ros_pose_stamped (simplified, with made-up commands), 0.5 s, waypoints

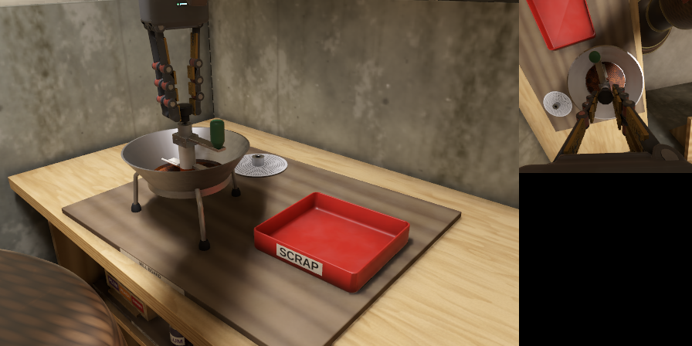R 567 84 214, 0 0 -100, -84 54 0, 29. Camera -39 -300 405, 84 35 -40, 38 -93 -2
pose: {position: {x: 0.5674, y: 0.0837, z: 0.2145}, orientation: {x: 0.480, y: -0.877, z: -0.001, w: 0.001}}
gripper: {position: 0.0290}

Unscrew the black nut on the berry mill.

pose: {position: {x: 0.5680, y: 0.0839, z: 0.2148}, orientation: {x: 0.862, y: -0.507, z: 0.002, w: 0.000}}
gripper: {position: 0.0184}
